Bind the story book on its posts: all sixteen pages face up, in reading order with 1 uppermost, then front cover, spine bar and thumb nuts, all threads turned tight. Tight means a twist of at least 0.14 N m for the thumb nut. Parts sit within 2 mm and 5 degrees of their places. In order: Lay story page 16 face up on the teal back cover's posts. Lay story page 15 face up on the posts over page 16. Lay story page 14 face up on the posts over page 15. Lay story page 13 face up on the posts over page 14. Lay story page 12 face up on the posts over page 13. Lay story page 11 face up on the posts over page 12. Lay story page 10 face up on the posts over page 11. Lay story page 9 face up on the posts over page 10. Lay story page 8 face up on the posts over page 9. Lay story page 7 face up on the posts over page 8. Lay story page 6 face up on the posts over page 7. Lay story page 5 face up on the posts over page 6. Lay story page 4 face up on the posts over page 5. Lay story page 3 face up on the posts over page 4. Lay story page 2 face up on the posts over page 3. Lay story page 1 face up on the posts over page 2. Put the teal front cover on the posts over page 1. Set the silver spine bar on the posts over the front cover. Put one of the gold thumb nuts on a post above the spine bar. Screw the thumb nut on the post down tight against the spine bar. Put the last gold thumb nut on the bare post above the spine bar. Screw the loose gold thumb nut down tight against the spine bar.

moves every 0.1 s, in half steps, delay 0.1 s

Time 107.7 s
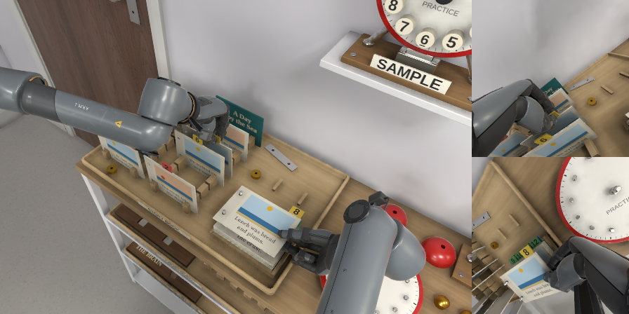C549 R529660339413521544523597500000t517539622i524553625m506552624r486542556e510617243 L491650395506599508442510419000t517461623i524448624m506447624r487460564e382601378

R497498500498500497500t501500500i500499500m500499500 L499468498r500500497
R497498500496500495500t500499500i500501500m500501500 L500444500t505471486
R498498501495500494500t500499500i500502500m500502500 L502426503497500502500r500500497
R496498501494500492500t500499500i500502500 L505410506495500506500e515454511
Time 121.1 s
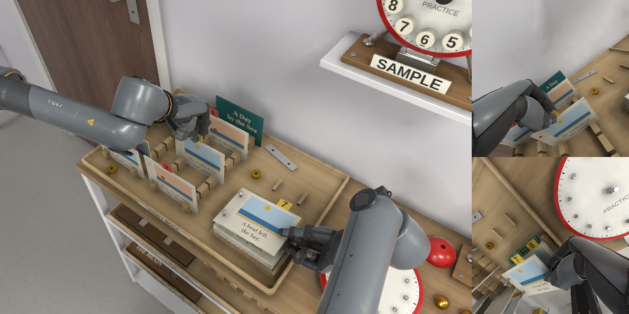C549 R530659339411521541519598491000t516539623i524554625m506554624r486543556e512614248 L481647393506599509443510419000t516458623i524446624m506445624r486457556e372599379

R494496499496498491500t500499500i500502500m500502500 L505424506494500505500
R494498499494498492500t500499500i500502500m500502500 L509410513489500508500
R497498500495500494500t500495500i501507500m500506500r500499502 L513404515485500511500
R502500499493500490500t501494500i501507499m500506500r500499505 L521408509481500514500
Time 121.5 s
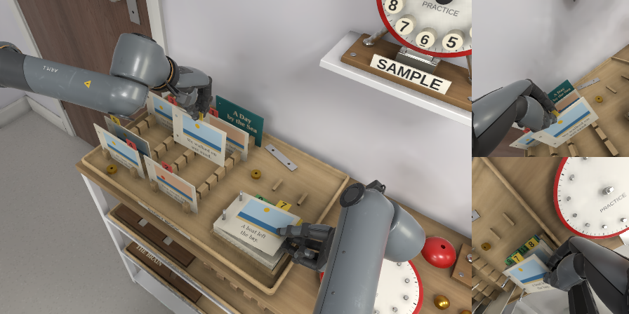C549 R529659339412528540525596487003t516537624i524557625m506557624r486543556e513613246 L482629395502600503442503418000t516458623i524445624m506446624r486457556e375592381

R505502496488500484500i500505499r500497506 L530424498477500516500
R510506493485500479500i500501499r500498506 L545456477473500517500e576464489
R513508491485500476500r500499505 L552492460471500518500
R516504488488500479500i500499500r500500504 L555508450472500520500
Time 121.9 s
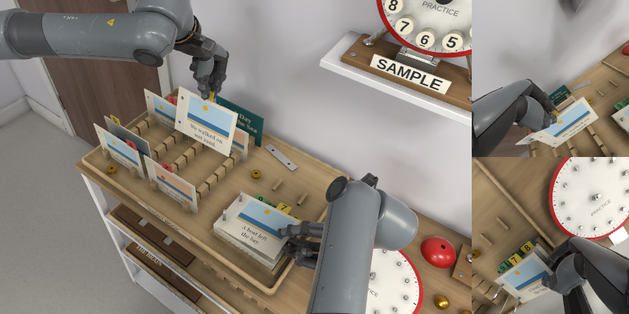C549 R530660338417542537537590479014t517532624i525562624m506563624r487540563e514612246 L489617392489598484443481420000t516458623i524445624m506446624r486457556e388583381

R519498486492500486500t500498500i500502500m500502500 L555512450474500519500
R513486491503498490500 L547510456477500516500
R508470497515496494500t500498500 L537508463481500514500
R506456501525494494500 L527506473487500509500
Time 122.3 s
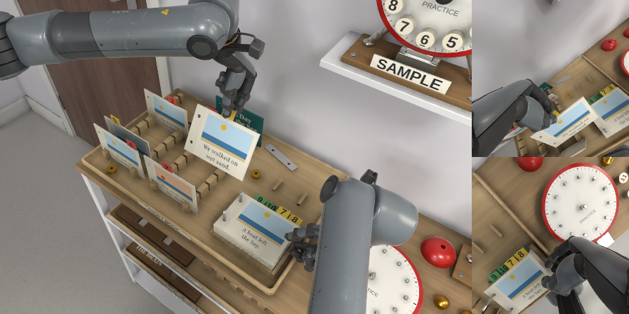C549 R534659336422551536546586478017t517530624i525564624m506564624r487540566e515610243 L500619381476591466447458426000t516458623i524445624m506446624r486457556e406581374

R505448504533492494500 L519504482492500506500
R505446506535492494500 L509502491
R501450509537492493500 L503500498
R493458515537492493500
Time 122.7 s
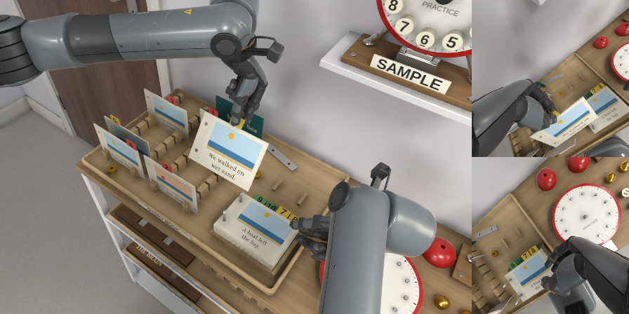C549 R535646337422545544552585505018t517530624i525564624m506564624r487540566e515611233 L504619377472588461449452428000t516458623i524445624m506446624r486457556e414579368

R487466519537492493500
R480474527537492493500
R475480533535492494500 L500500500498500501500
R471484535535492494500
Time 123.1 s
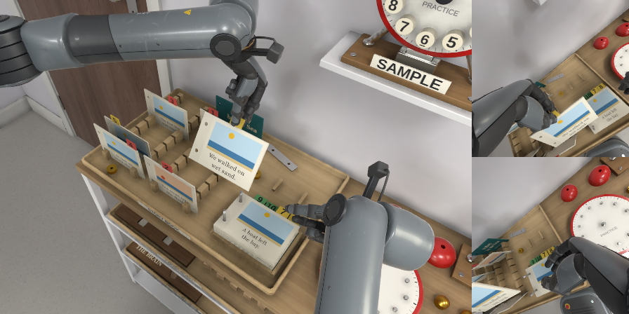C549 R531640343421536550556577531018t517530624i525564624m506564624r487540566e512615230 L504620378472588461449452429000t516458623i524445624m506446624r486457556e414579368

R470484537537494493500
R470484537537494493500
R471484535536492491500e482524503
R471486535534492493500
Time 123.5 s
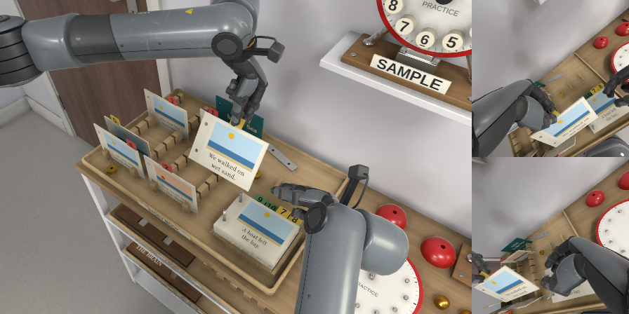C549 R525636350421528554557564551018t517530624i525564624m506564624r487540566e508620229 L504620378472587460449451429000t516458623i524445624m506446624r486457556e414579368

R475486533533494494500
R479488525526496496500
R486492518518496497500
R493494510509498499500
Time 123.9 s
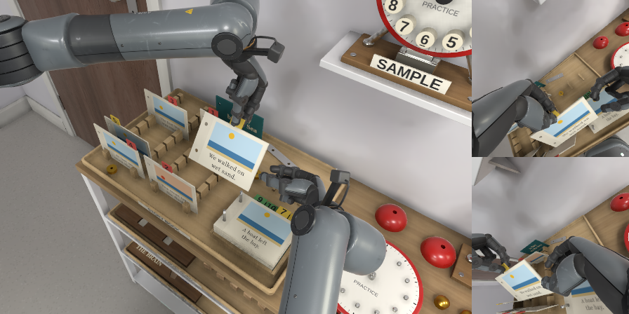C549 R520633357419520555557549566018t517530624i525564624m506564624r487540566e504625231 L504620378472587460449451429000t516458623i524445624m506446624r486457556e414579368

hold
hold
hold
R490502503500496503500
R479502508497494507500t500503500i500498500m500498500
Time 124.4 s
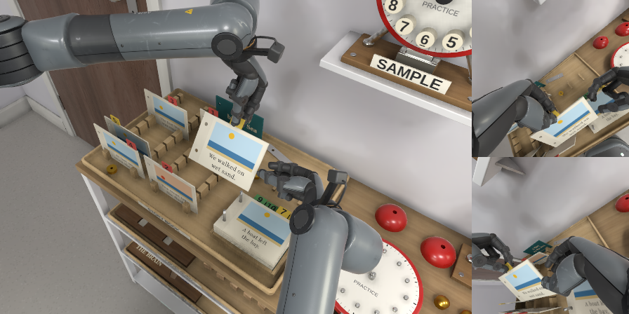C549 R520633357419519555557547568018t517530624i525564624m506564624r487540566e504626232 L504620378472587460449451429000t516458623i524445624m506446624r486457556e414579368

R477500512497496507500t500505500i500496500m500496500
R479500512500498503500t500505500
R483500510t500505500i500496500m500496500
R487500507t500504500i500496500m500496500
